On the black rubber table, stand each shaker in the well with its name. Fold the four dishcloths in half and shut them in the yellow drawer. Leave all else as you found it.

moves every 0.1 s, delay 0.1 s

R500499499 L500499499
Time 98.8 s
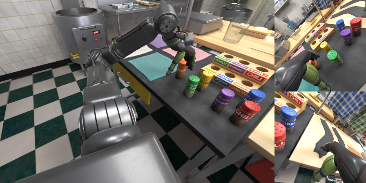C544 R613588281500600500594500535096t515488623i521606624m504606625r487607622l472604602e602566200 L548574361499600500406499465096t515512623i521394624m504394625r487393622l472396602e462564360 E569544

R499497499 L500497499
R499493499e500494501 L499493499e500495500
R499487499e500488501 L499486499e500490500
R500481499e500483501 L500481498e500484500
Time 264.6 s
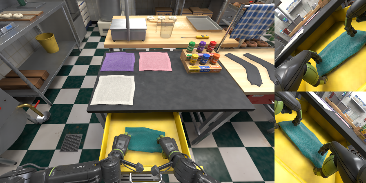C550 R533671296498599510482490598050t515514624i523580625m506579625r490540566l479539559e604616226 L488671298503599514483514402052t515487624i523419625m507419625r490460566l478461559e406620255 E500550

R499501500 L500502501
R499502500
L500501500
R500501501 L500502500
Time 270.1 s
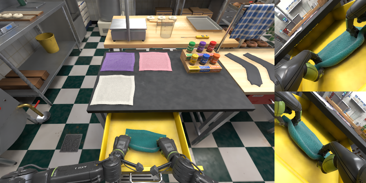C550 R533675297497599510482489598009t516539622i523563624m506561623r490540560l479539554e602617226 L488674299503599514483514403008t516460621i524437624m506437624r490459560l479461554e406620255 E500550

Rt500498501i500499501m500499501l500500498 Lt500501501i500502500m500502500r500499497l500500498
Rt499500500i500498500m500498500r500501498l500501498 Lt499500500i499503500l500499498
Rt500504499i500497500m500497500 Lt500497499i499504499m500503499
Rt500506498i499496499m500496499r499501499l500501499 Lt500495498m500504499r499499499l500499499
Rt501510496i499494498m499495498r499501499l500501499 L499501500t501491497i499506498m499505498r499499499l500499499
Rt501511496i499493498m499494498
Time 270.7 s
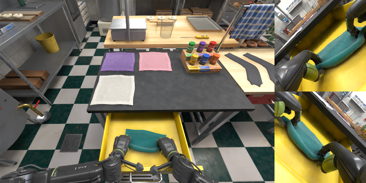C550 R532675297497599511482489598007t516539622i523561624m506560624r490542557l478541552e602617226 L488674299503599514483515403007t516460622i523438624m506439623r490458557l478459551e406620255 E500550

R501502499r500501499l500501499 L499502500i499506499m500505499r500499499l500499499
Rt501510497r500501499 Lm500505499
Lt501491497
Li499507498m500505498
R501503499t501511496m500494498
Lt501490497m500506498
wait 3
R501499499 L499498500
R501495499 L499495500
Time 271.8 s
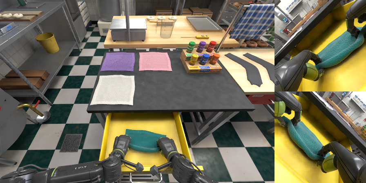C550 R533674297497599511482489598006t516539622i523561624m506559624r490543556l478542551e602617226 L488674299503599514483515403006t516460622i523438625m506439624r490457556l478458551e406620255 E500550

R501492500 L499491500t501490496
R500488501i499494498 L500487501i499507498
R500484501499500500500 L500484500499500500500
R500481501498500499500 L500481500498500500500
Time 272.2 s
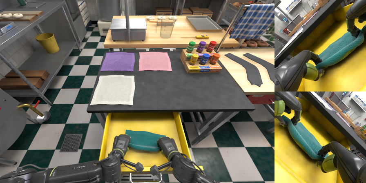C550 R533670296498599510482490598006t516539622i523560624m506559624r490543556l478542551e603616226 L488670299503599514483514402006t516460622i523439625m507439624r490457556l478458551e406620255 E500550

R500479502498500499500 L500480499497500501500
R500479503497500499500 L500480498496500501500
R500479503497500499500 L500479498496500501500e501499509
R500479503497500499500 L499479498496500501500e502498510
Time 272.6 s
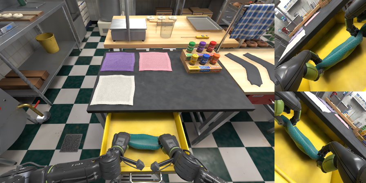C550 R533662297499600506482494598006t516539622i523560624m506559624r490543556l478542551e604616230 L488662298502600509483509402006t516460622i523439625m507440624r490457556l478458551e406620258 E500550

R500479503497500499500 L499479498496500501500e503499509
R500479503497500499500 L499479498496500501500
R500480502497501499500 L499481498496500501500
R500482501497501499500 L500483498496500501500
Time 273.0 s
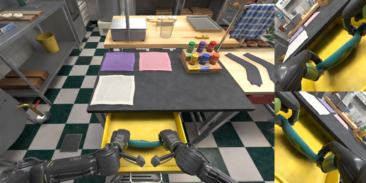C550 R533653298500600502482498598006t516539623i523560624m506559624r490543556l478542551e602618234 L487653297500600503483503402006t516460622i523439625m507440624r490457556l478458551e408619261 E500550

R500486499 L500487496i499507498
R501491496499500500500 L500491493t501489496m499506498
R500496493499500500500e503498501 L499496491499500500500
R500499492 L499498491
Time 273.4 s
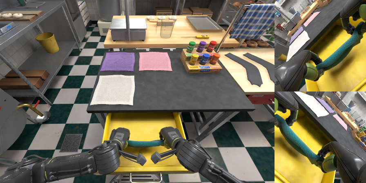C550 R533648297500600500483500599006t516539623i523560624m506559624r490543556l478542551e602618235 L487648295500600500482500402006t516461623i523439625m506440624r490457556l478458551e409620261 E500550

R500500495 L499499494
hold
L500500500t501488496
hold
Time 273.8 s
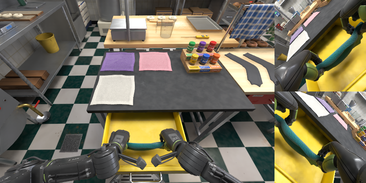C550 R533648295500600499483501599006t516539623i523560624m506558624r490543556l478542551e603618235 L487648293500600500482500402006t516461623i523440625m506440624r490457556l478458551e409620261 E500550

hold
Li499507498m500506498
hold
hold
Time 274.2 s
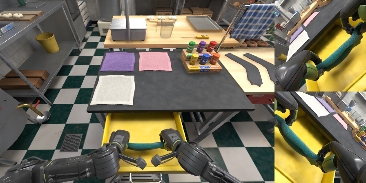C550 R533648295500600499483501599006t516539623i523560624m506558624r490543556l478542551e603618235 L487648293500600500482500402006t516461623i523439625m506440624r490457556l478458551e409620261 E500550

Li499508498
Lt501487495m500507497
hold
hold
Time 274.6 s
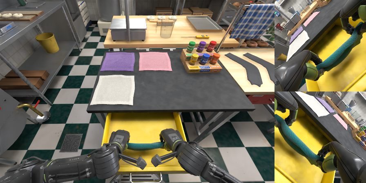C550 R533648295500600499483501599006t516539623i523560624m506558624r490543556l478542551e603618235 L487648293500600500482500402006t516461623i523440625m506441624r490457556l478458551e409620261 E500550

hold
hold
hold
hold
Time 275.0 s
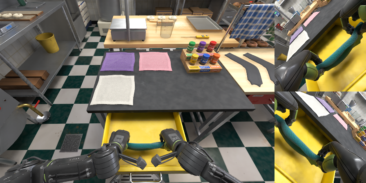C550 R533648295500600499483501599006t516539623i523560624m506558624r490543556l478542551e603618235 L487648293500600500482500402006t516461623i523440625m507441624r490457556l478458551e409620261 E500550

hold
hold
hold
hold
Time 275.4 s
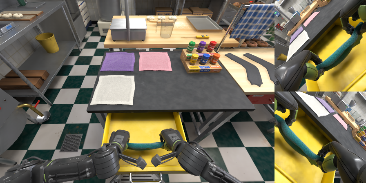C550 R533648295500600499483501599006t516539623i523560624m506558624r490543556l478542551e603618235 L487648293500600500482500402006t516461623i523440625m507441624r490457556l478458551e409620261 E500550

hold
R500503500 L499504501
R500507500500499500500 L499509501500499500500
R500510501 L500513502
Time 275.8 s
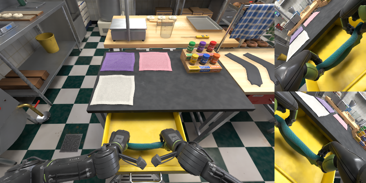C550 R533649295500600499483501599006t516539623i523560624m506558624r490543556l478542551e603617234 L487649293500600500483500402006t516461623i523440625m507441624r490457556l478458551e409620260 E500550

R500512503 L500513503
R499511506501500500500 L499512507
R499509509 L499510510e498497505
R500508511 L499508512
